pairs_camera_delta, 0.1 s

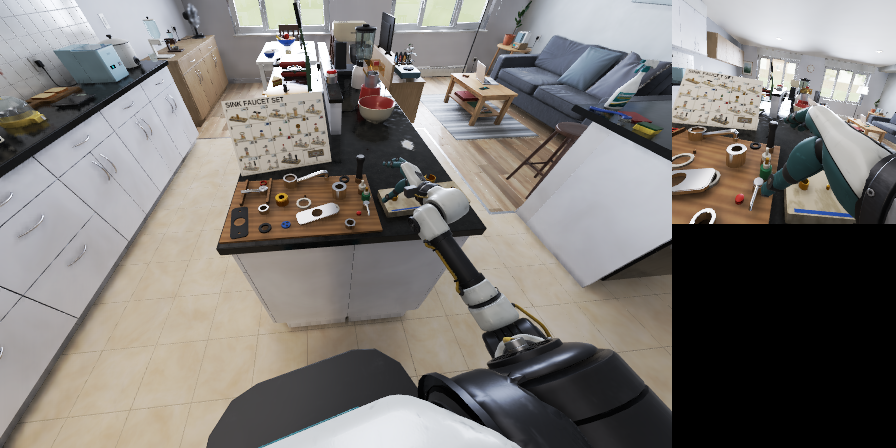R 158 -133 705, -53 7 84, 8 -99 14, 96, tips 15 -12 123, 21 106 124, 4 106 125, -13 107 122, -28 104 102. Base. Head -17 48. Camera 610, 0 -67 -75

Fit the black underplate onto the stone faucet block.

position x=-9 y=+15 z=+12 rotation rx=-6.0 ry=-3.8 rz=-2.3 thumb thumb_x=+0 thumb_y=+0 thumb_z=+0 middle middle_x=+0 middle_y=+0 middle_z=+0 ring ring_x=+0 ring_y=+0 ring_z=+0
